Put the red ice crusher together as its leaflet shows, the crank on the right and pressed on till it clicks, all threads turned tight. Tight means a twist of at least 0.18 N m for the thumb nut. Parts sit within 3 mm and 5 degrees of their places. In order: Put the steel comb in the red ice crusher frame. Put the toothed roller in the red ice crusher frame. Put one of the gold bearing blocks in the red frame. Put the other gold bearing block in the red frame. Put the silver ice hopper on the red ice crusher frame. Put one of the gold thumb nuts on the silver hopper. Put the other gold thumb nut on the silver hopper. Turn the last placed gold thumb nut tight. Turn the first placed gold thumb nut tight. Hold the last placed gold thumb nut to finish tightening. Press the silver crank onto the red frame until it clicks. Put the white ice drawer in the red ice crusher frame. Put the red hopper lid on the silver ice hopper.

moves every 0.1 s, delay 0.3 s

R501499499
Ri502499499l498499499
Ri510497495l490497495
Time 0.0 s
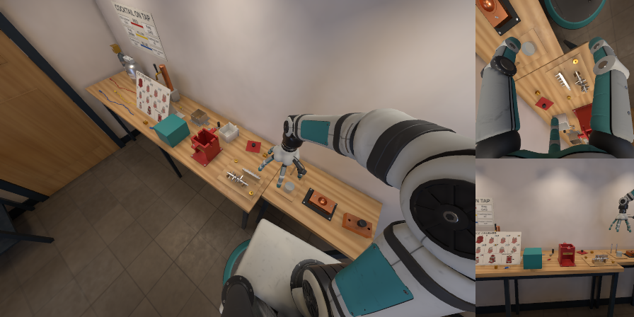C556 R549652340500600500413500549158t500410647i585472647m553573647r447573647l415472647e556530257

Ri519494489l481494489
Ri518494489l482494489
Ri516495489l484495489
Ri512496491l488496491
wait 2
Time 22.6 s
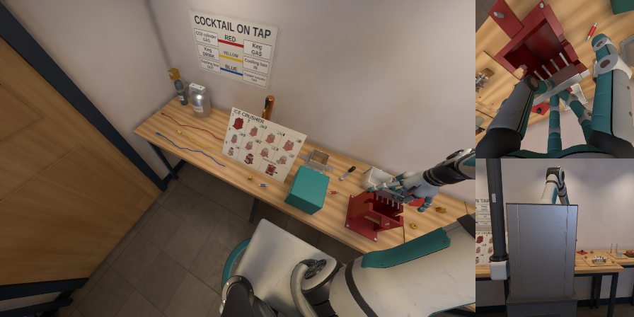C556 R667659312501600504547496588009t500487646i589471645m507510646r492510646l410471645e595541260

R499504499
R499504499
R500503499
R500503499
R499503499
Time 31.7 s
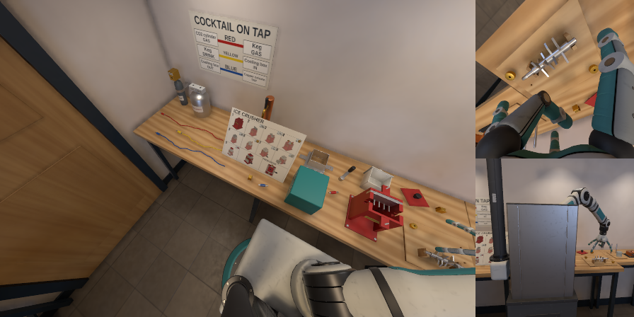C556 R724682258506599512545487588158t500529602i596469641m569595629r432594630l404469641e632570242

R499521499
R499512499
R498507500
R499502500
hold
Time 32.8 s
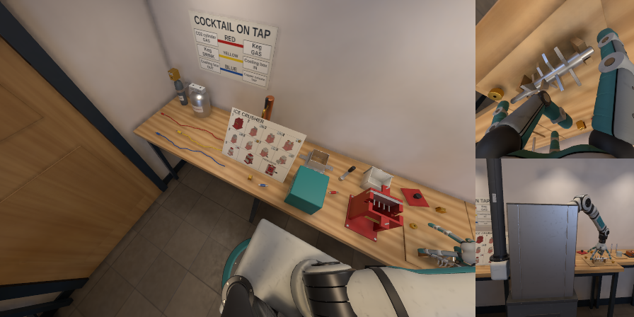C556 R724696258506599513544486589158t500529602i594470642m569595629r432594630l406470642e636578242

Ri491502502l523506506
Rt500500498i490501502l521504505
Ri484503504l516502504
Ri484503505l516501504
hold
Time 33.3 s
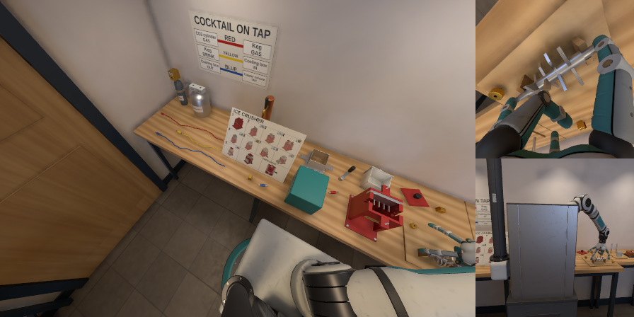C556 R724696258506599513544486589158t500528602i589473644m569595629r432594630l418475648e636578242

Ri486503505
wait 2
R498497500
R498494500
R499490500
R499485500
R499482499
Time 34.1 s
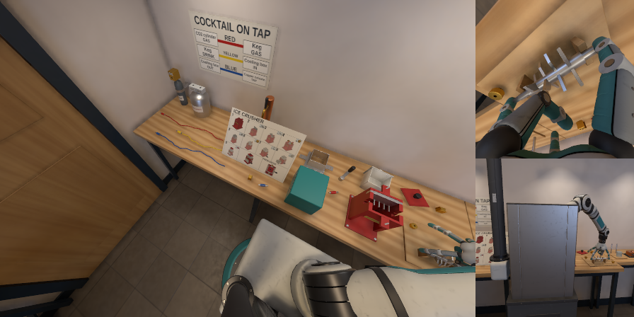C556 R724696258506599513544486589158t500528600i588474644m569595629r432594630l417474647e635577242

R497482500
R494479503l509502502
R491474506
R488476508
R492486506
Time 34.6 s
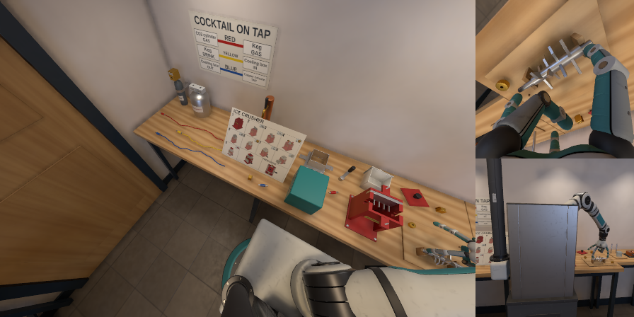C556 R723687259506599513544486589158t500529600i575476649m569595629r432594630l433476651e633572242

R497496502t500500501
hold
hold
hold
Ri513495496l482496495
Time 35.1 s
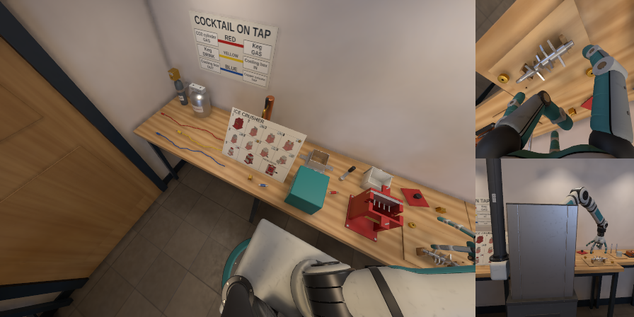C556 R721681261506599513544486589158t500529601i575476649m569595629r432594630l436477652e630567243

Ri517494494l477494494
Ri516494494l477494493
Ri511496495l482495492
hold
hold
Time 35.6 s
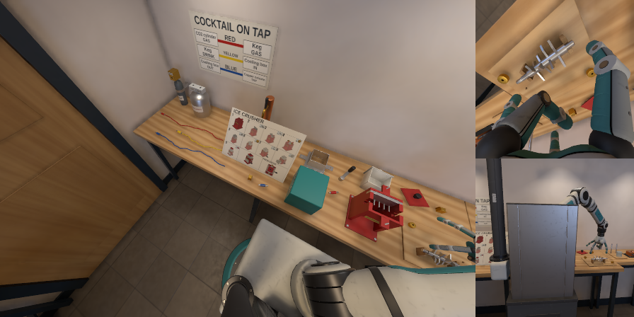C556 R721681261506599513544486589158t500529601i587472645m569595629r432594630l419473648e630567243

Rt500500499
hold
hold
R500506498
R502514496500501499500
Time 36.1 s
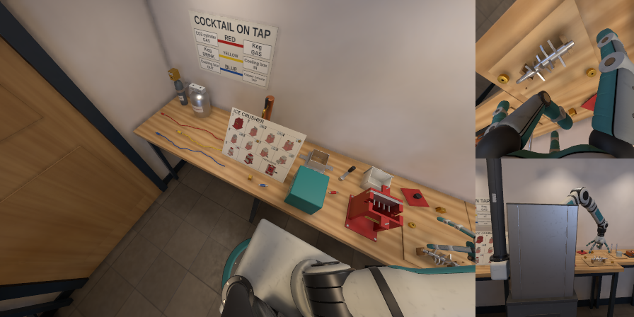C556 R721681261506599513544486589158t500529600i595469641m569595629r432594630l405469641e630567243

R502522495t500500502
R502525496500501500500
R501523498
R499518499
R498511500
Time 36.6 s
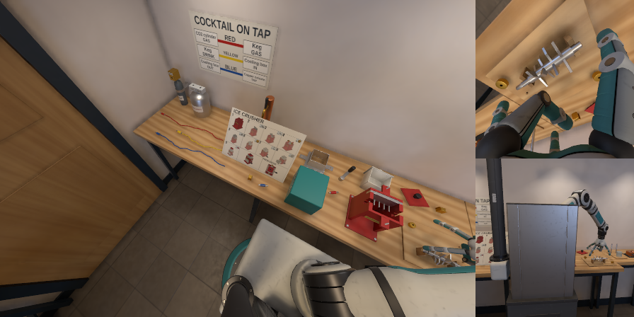C556 R722692260506599513545486588158t500528602i595469641m569595629r432594630l405469641e633573242

R499506500
hold
hold
hold
Ri494502503l507502504
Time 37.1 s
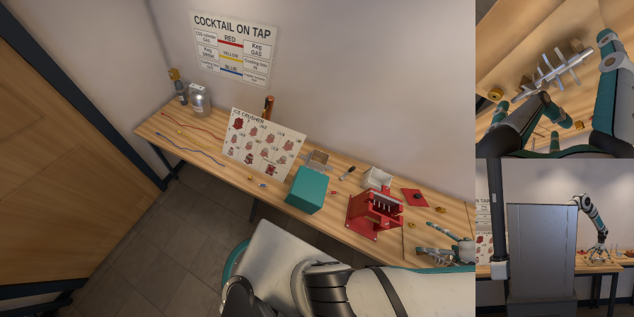C556 R722697260506599513545486588158t500528602i595469641m569595629r432594630l405469641e635576243

Ri488504505l514505506
Ri478507508l522507508
Ri478507507l522507507
Ri492502501l523507506
Rt500500499i481506505l523505506
Rt500500498i480505506l522504505
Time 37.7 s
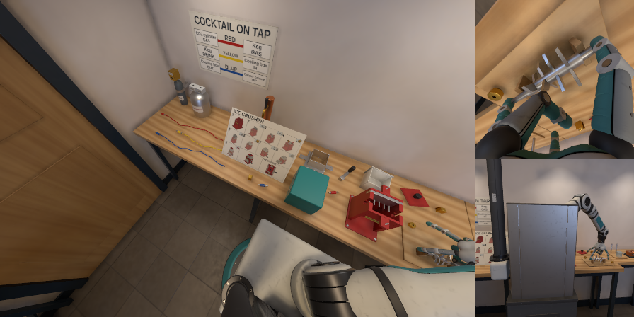C556 R722696260506599513545486588158t500529602i586473645m569595629r432594630l415474646e635576243

Ri479505506l520503505
R498499501500500500500
hold
Rl521504505
Ri480504506
hold
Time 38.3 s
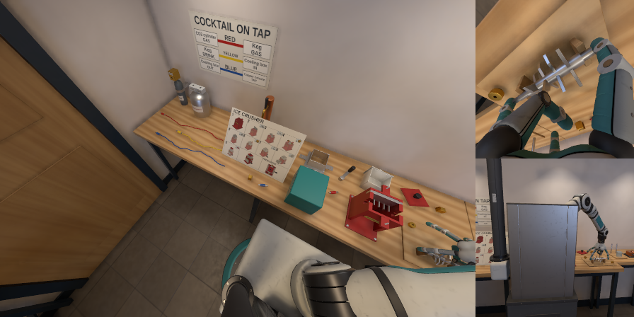C556 R722696259506599512545486588158t500529600i586474645m569595629r432594630l416475647e635576243

R499496501
R499494501
R499489500
R499484500
R498480500
R497478501
R493473504
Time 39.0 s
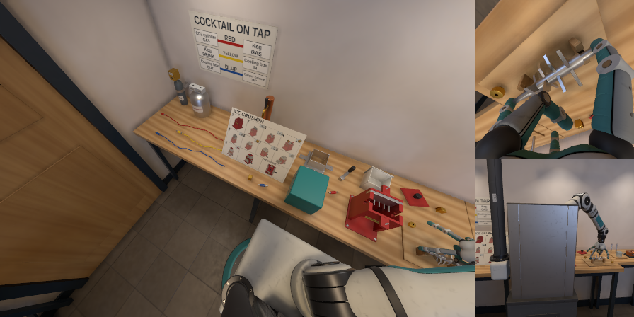C556 R722693260507599513545486588158t500529600i586475646m569595629r432594630l416476647e634574243

R488468509
R479462515
R472457521500501500500
R467452525
R465452527
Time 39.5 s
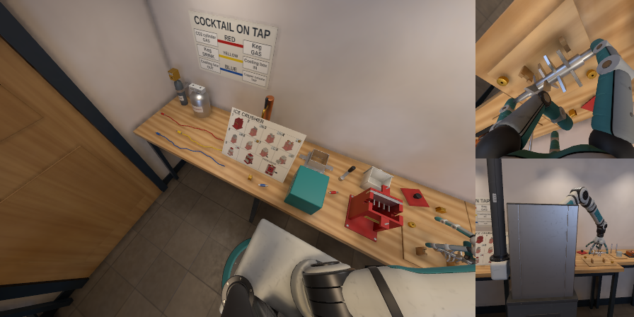C556 R717679264507599513545486588158t500529600i586475646m569595629r432594630l415476647e627563244

R462458530500501501500
R459466532
R456476535
R453486537
R450493539500501501500
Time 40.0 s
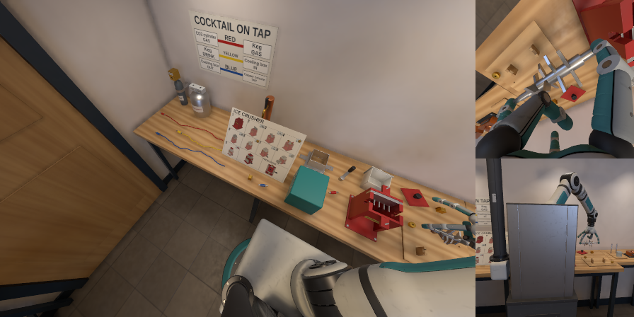C556 R697656281508599513547485587158t500529600i586475646m569595629r432594630l415476647e608545248

R450497539
R455503535
R463509529500500501500
R474517520
R485523512
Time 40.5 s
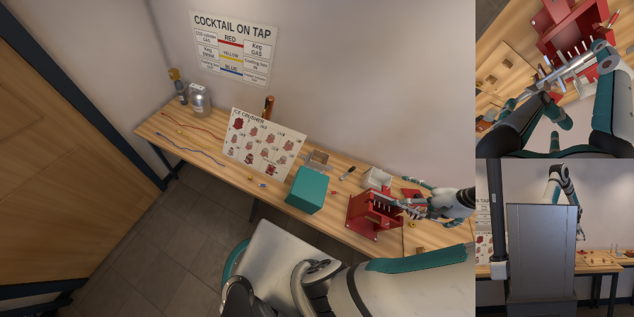C556 R672655300508599512548486587158t500529600i586475646m569595629r432594630l416476647e593537252

R493526504
R498524500
R499518499
R500510499
R500505499
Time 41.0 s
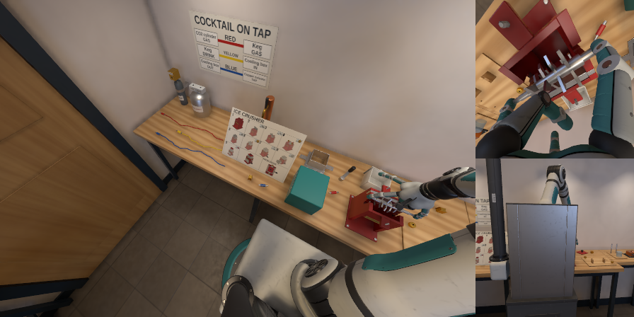C556 R666667305507599512548486587158t500529600i586475646m569595629r432594630l416476647e595539257

hold
hold
hold
R499499499499501499500
R499500498498502497500
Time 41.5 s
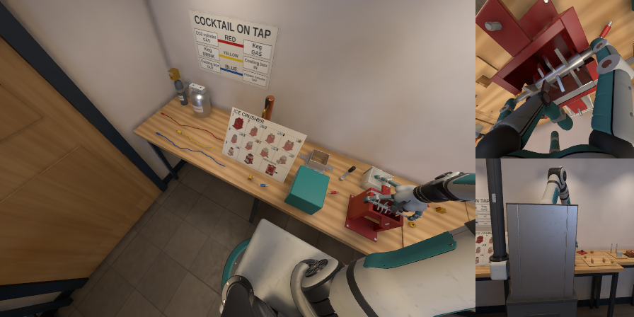C556 R666670305507599512548486587158t500529600i586474646m569595629r432594630l415476647e597541258

R500501498498502496500
R500502498498502496500
R499503498
R499503499
R499503499
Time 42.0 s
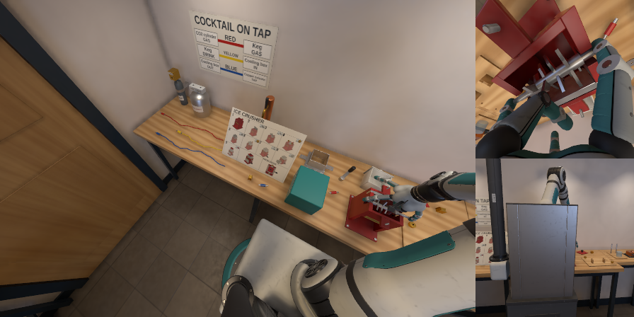C556 R667671305512599510549486586158t500529600i586475646m569595629r432594630l416476647e596540258

R498502499
R498501499500500501500
R499502500501500503500
R500504499502500504500
R500505499
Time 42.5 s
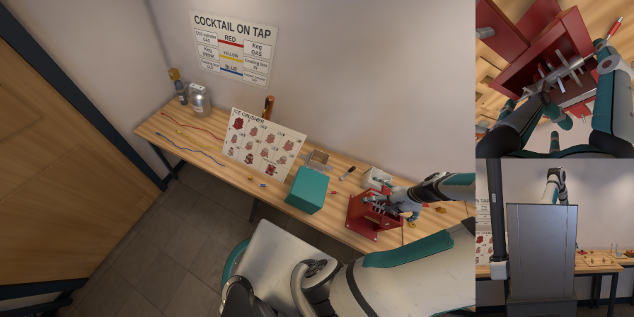C556 R666673305512599509549486586158t500529600i586475646m569595629r432594630l415476647e596541259

R500504499
R500502500
R500501500
hold
hold
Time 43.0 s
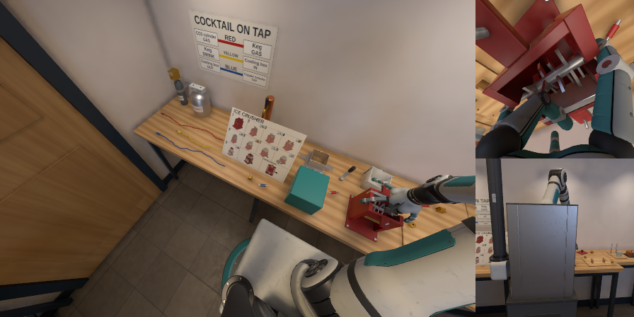C556 R666676304508599511550486586158t500529600i586474646m569595629r432594630l415476647e599542260

hold
Ri513496493l486495493
Ri517494490l479493489
Ri518494490l479493488
R499500498i508497495l490496494
Ri498500502l503499502
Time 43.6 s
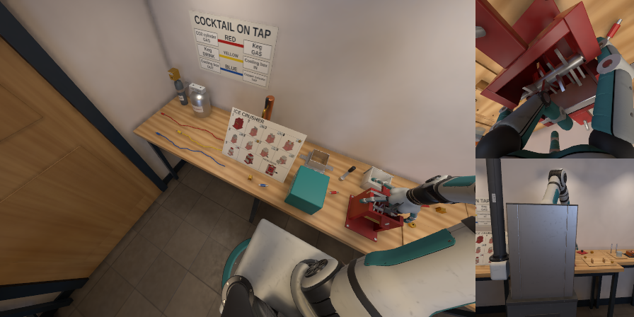C556 R666676305509599511550486586158t500529600i597470640m569595629r432594630l401471640e599542260

Ri493501504l508500505
Ri494501504
Rl505500502
Rt500500501
Rt500500502i499500501
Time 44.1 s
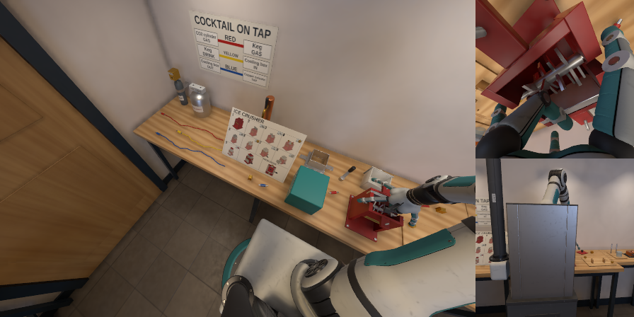C556 R666676304509599511550486586158t500529600i596469641m569595629r432594630l404469641e599543260

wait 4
R500500499
hold
hold
Ri499499500
Ri498499500
R500499499i498498500
R500494499
R499488499
R499476499i501500500
R499464499i501501500
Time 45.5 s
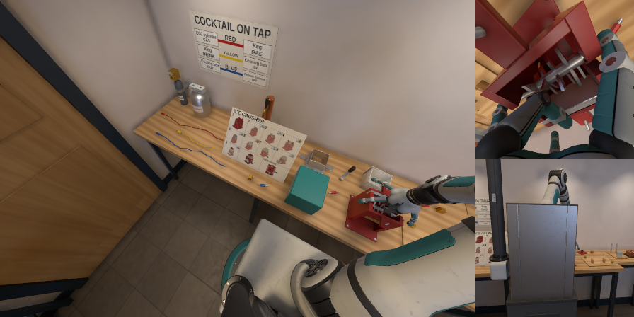C556 R666676304508599511550486586158t500529602i594468641m569595629r432594630l405469641e599542259

R500456499
R500454499
R500463500
R499475500
R499488499
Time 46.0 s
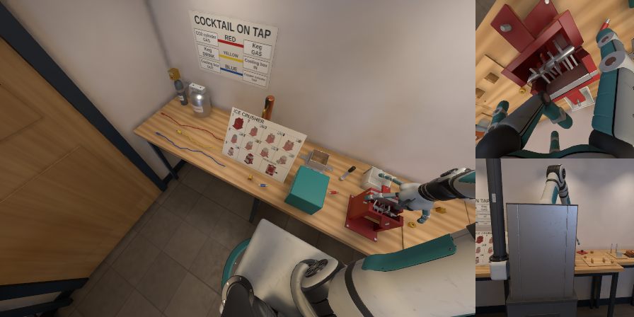C556 R667657304509599511550486586158t500529602i595468641m569595629r432594630l405469641e590536254

hold
R500500499
hold
hold
hold
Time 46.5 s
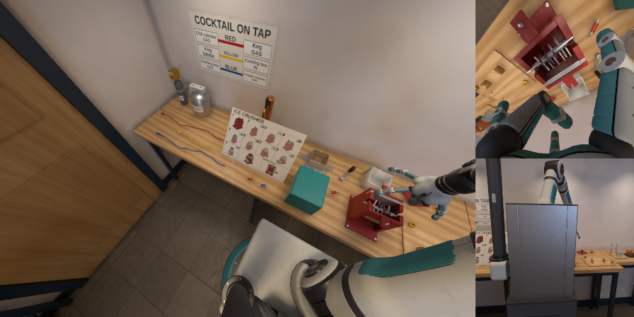C556 R666651304509599511550486586158t500529602i595469641m569595629r432594630l405469641e587535252

R492499501t500474530i518495488m482475517r517476516l482495488
R484498505t500446544m480472517r519473516
R471497509m481474513r519474513l487496490
R460496513500500501500m488484504r512484504
R449495517499500501500t500490504m492489501r508489501
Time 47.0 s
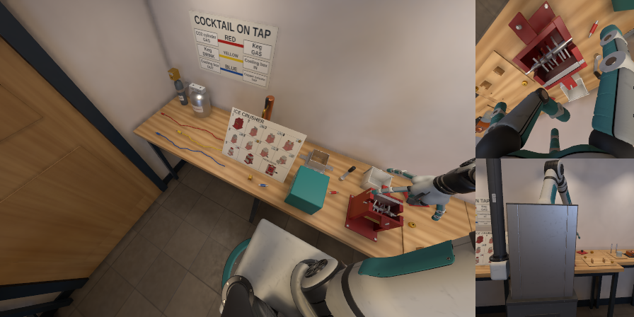C556 R663651306509599511550486586115t500505630i608465633m556577642r444577642l391465633e585534252

R442495520499500501500m493490500r507490500
R439495521499499501500m493491500r507491500
R439495521499499502500m493491500r507491500
R440495521499500502500m493491501r507491501
R440496521499500502500m493491501r507491501
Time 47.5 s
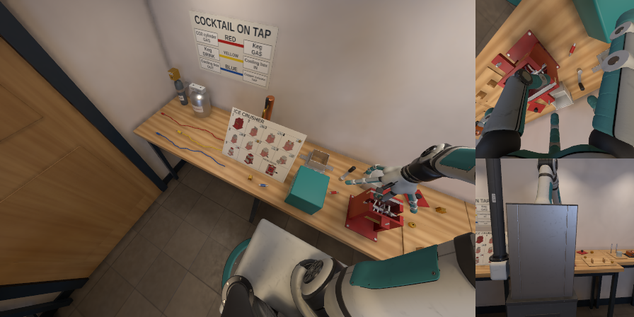C556 R637649315508599509550488586094t500475647i613464629m541556646r459556646l388464629e572530249

R439496521499500502500m493490500r507490500
R439497521499500502500m493490500r507490500
R439498521499500502500m493491500r507490500
R440500521m494491500r506491500
R441505521499499502500m493491500r507491500
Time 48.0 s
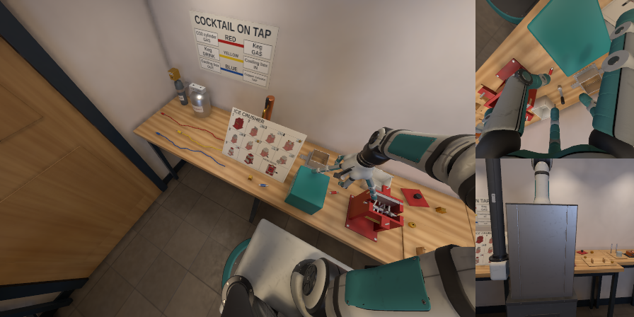C556 R604647327506600507550491586071t500474647i613464629m531543647r469542647l388464629e563528246

R443511520499499503500m493490500r507491500
R445518520499500503500m493490500r507490500
R446523520m493490500r507490500
R447528519499500502500t500504499m498497499r502497499
R448531518t500514493i498501502m493491495r506491495l503501503
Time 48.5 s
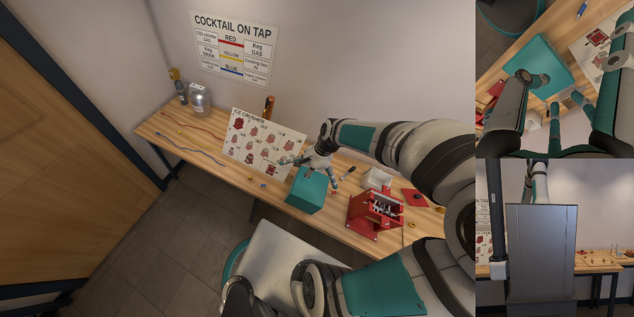C556 R573651338504600504550494586048t500474647i613464629m521529647r479529647l388464629e560529253

R448533519500500502500t500499500i500500499m498498500r502498500l499500500
R448533519500500502500t500499500i500500499m499499500r501499500l499500500
R448532519499499502500t500504498i498500502m497495498r504495498l503501503
R449532518499499502500t500496502i502499499m500500501r500500501l500499500
R454529516500500502500t500499501i500499500m500499500r500499500l500499500
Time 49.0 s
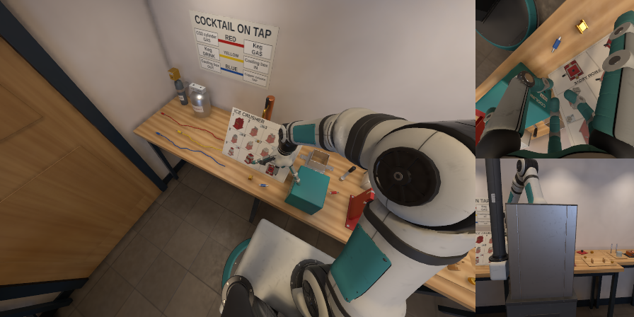C556 R544668348503600502550497586034t500478645i611464630m515522646r485522646l387464629e553536272

R461524514500500502500t500493503i501500499m501502502r498502502l497499497
R472517510
R482511506l499500499
R492505503
R498501500500500501500
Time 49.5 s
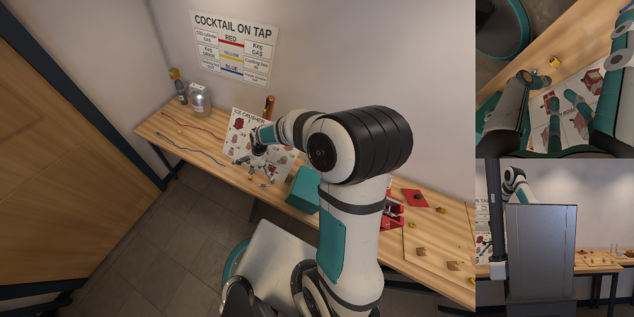C556 R522682355501600500550499587034t500476646i612463629m515521646r485520646l388463629e542546286

hold
hold
hold
hold
hold
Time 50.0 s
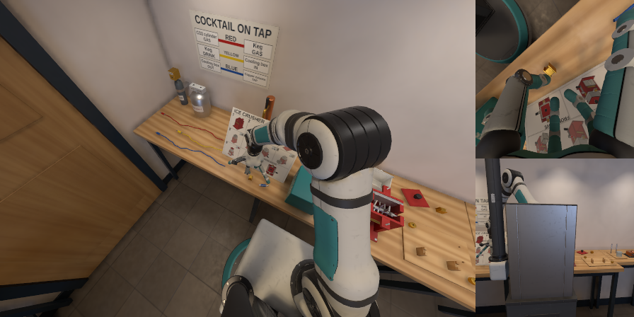C556 R520684356500600500550500587035t500475646i613464629m515521646r485521646l387463629e541548288

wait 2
Rt500496501i499500501m502502501r498502501l501500501
Rt500481505i493502506m511515505r489515505l507502506
Rt500458506i483505513m525533506r476534506l517506513
Rt500446500i477508515m532544500r468544500l523508515
Rt500458496i479507512m528538495r473538495l520507512
Rt500474494i487504506
Rm507510496
Rt500495498
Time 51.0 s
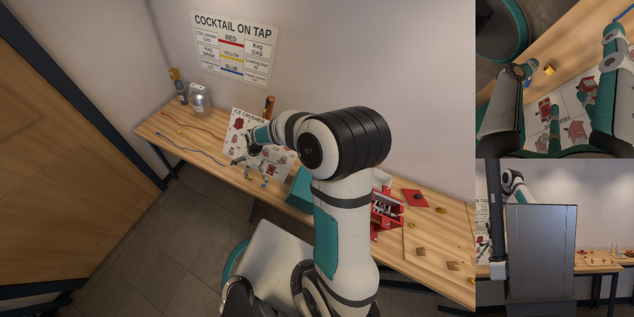C556 R520684356500600500550500587127t500426652i594469643m542557652r458557652l406470643e541548288

Rt500499499
R501499499500499500500t500505500i496501500m498498500r501498500l504501500
R501499499500497500500t500508500i493502500m496494500r504495500l507502500
R501499498500493500500t500511500i491503500m495492500r505492500l509503500
R500499498501489500500t500510500i491503500m494492500r506491500l510503500
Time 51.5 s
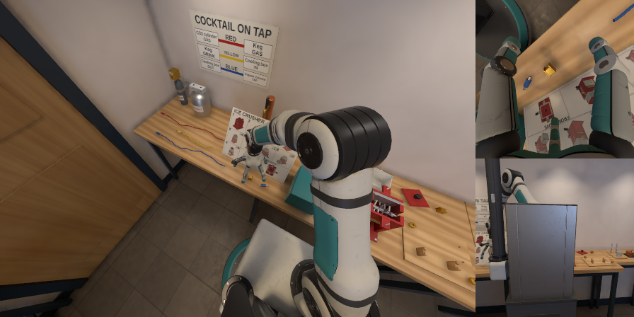C556 R520684356500600500549500587158t500411647i584472647m552572647r448572647l415473647e541548288

R500498498501486500500t500508500i490503500m494492500r506492500l510503500
R500498497500483500500t500506500i490504500m494492500r506492500l510503500
R501499497500482500500t500505499i489504499m494492499r506492499l509503499
R501500498500481500500t500505500i489504500m494492500r506492500l510503500
R501499498500481500500t500506500i489503500m494491500r506492500l510503500
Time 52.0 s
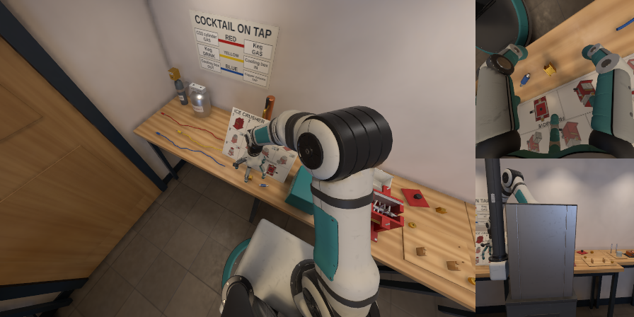C556 R520683356500600501529499596131t500426647i569477647m543559647r457559647l430477647e541547288

R500499497500481500500t500508500i490503500m494491500r506491500l510503500
R500499497500481500500t500508500i489503500m493491500r507491500l511503500
R500499498500481500500t500508500i489504500m493491500r507491500l511504500
R500499498500481500500t500508500i489504500m493491500r507491500l511504500
R500499498500481500500t500508500i489504500m493490500r507491500l511504500
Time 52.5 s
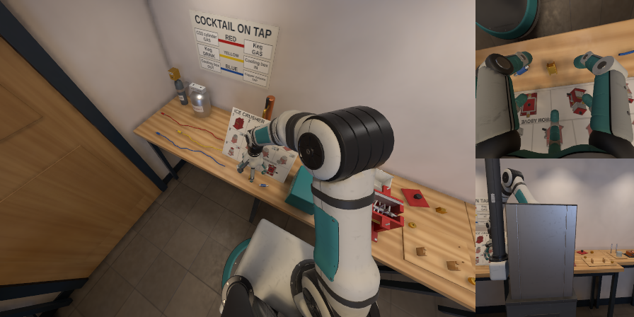C556 R520684355500600500494500600103t500436647i553482646m534546647r466547647l445482647e541547287

R501499497500481500500t500509500i489504500m493490500r507490500l511504500
R501498497500482500500t500510500i489504500m493490500r507490500l511504500
R500498498500482500500t500511500i489504500m493491500r507490500l511504500
R500499498500481500500t500511500i490503500m493491500r507490500l511503500
R500500498500481500500t500511500i495501500m497495500r503495500l506502500
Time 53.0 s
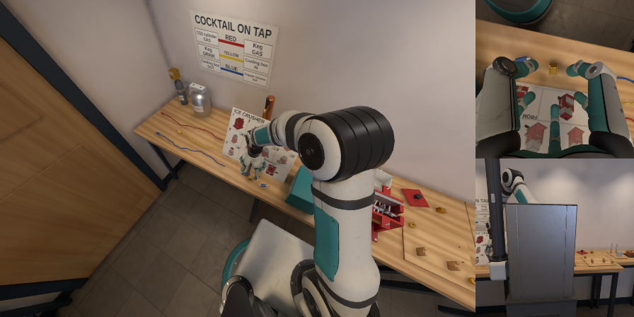C556 R520684355500600500460500592071t500450647i537488647m524532647r476533647l461488647e541547287

R501499498500481500500t500511500i496501500m497495500r503495500l506501500
R501499497501481500500t500511500
R501499497501481500500t500504498i493502497m495494497r505493497l508502497
R500499497500481500500t500513494i480507490m487483490r513483490l520507490
R500499498500481500500t500503500i500500501m500501500r500501500l499500500
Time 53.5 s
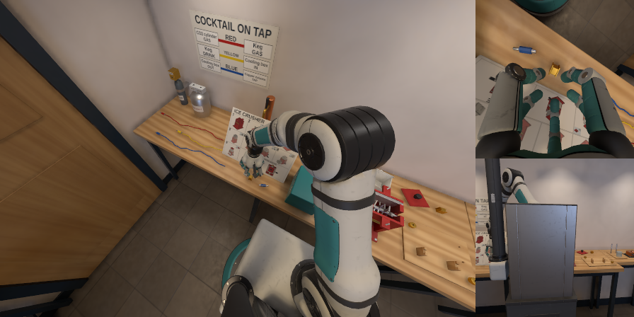C556 R520684354500600500431500572044t500467647i528491647m517523647r483523647l472491647e541547287

R500499498500483500500t500505499i496501499m498496498r502497498l504502498
R500499498500485500500t500494503i510496505m507509505r493509505l489497505
R501499498500488500500t500498501i505498502m503504502r497504502l495498502
R501499498500491500500t500498502i507498503m504506503r496506503l493498503
R501499498500495500500i503499501r498503501l497499501
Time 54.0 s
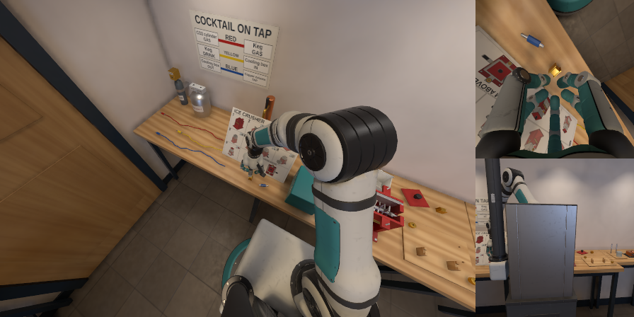C556 R520684354500600500411500546029t500474645i520493644m512517644r488517644l480494644e541547287

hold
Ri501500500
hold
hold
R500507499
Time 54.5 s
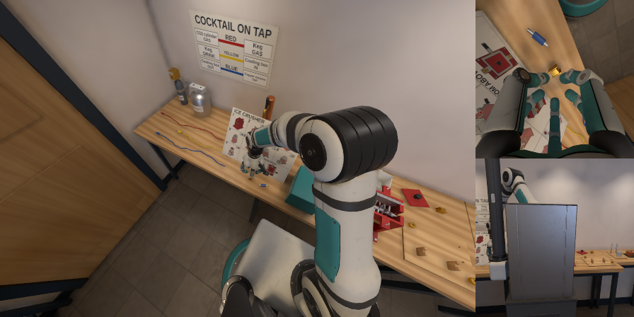C556 R520684353500600500407500538040t500472647i526491647m516522647r484523647l474492647e541547286

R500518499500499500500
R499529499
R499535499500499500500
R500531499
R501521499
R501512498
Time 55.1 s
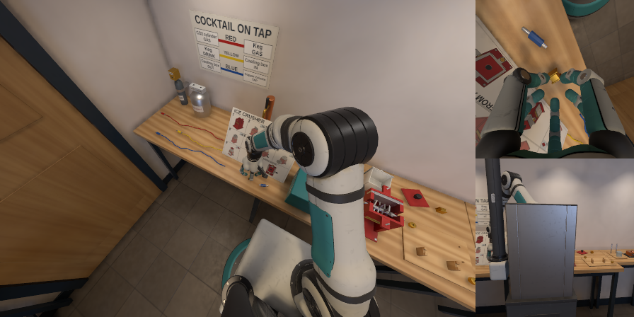C556 R520695353500600500407500536040t500472647i527491647m516522647r484523647l474492647e539553293

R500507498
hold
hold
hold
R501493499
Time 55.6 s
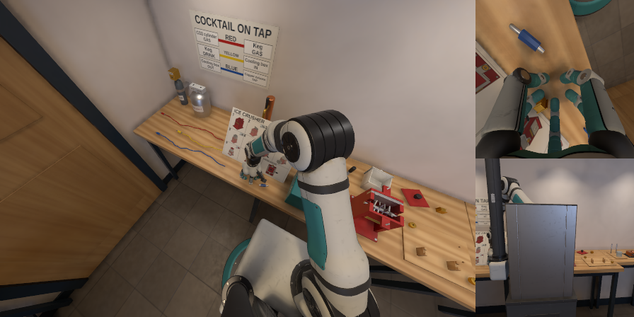C556 R520702353500600500407500536040t500472647i527491647m516522647r484523647l474492647e538557297

R501486500501501499500
R500477505506504496500
R500473511511508493500
R500473516514510492500
R500477517516511491500
R500480517517511491500
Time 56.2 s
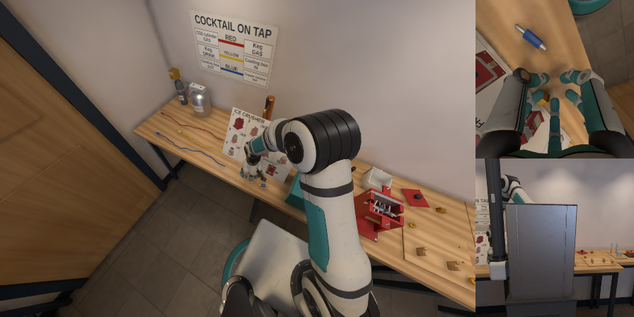C556 R520694356505600508409502542040t500472647i527491647m516523647r484523647l474492647e538552291

R499484515515510493500
R500488511511507495500
R501493505506504497500
hold
R500499499
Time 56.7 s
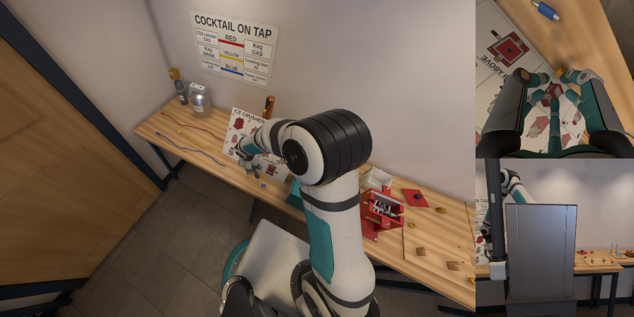C556 R520685366522593530418500558040t500472647i527491647m516523647r484523647l474492647e534548286

hold
R500501499
R500509499
R500520499
R500531499
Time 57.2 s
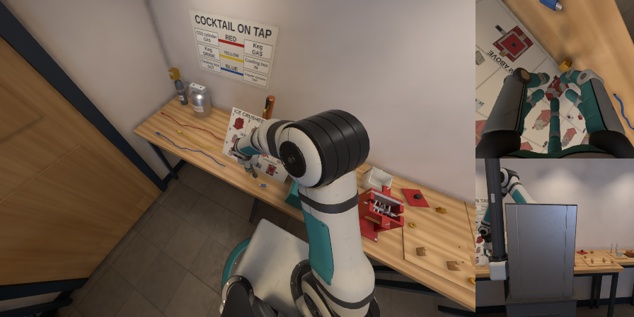C556 R520684366523592532419500559040t500472647i527491647m516523647r484523647l474492647e534549286

R500535499
R500529498
R500520498
R500511499
R501505499
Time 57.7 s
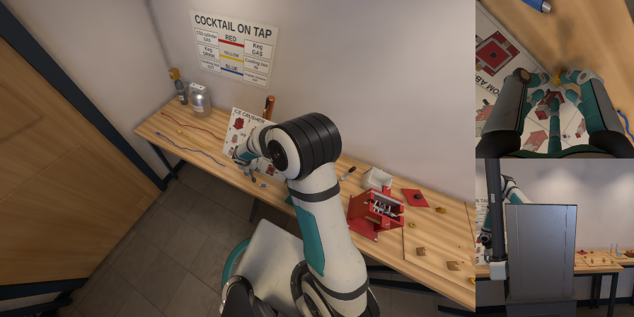C556 R520699366523592531419500559040t500472647i527491647m516523647r484523647l474492647e530557294

R501501499
hold
hold
Rt500501500i499500500m499499500r500499500l501500500
Rt500505500i496501500m497496500r502496500l504501500
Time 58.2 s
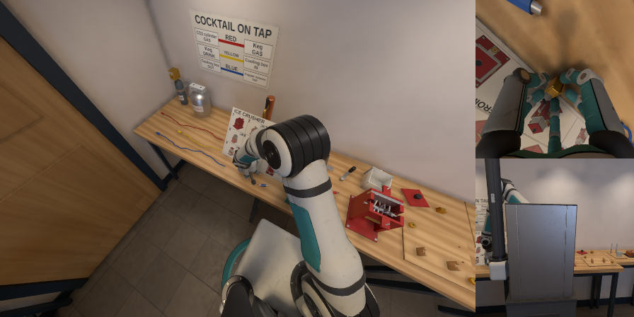C556 R520703366523592532419500559040t500472647i526491647m516522647r484523647l474492647e529559296

Rt500508500i492502500m495494500r504494500l507502500
Rt500508500i490503500m496494500r506492500l510503500
Ri495502500m497495500r503496500l499500500
Rt500505500m497495500r504495500
Rt500506497i490503495m495493496r505493495l510503495
Rt500513492i480506488m489485489r512483488l522507489
Rt500519487i472509480m485480482r517476480l530509482
